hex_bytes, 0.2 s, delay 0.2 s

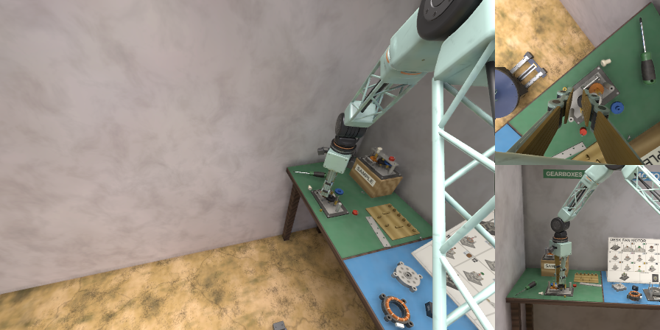R 373 668 631, 0 100 1, 57 -1 82, 22. Camera 1598, 0 63 77, 100 0 0

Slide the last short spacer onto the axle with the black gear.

82D75793B7FD8144A9E01
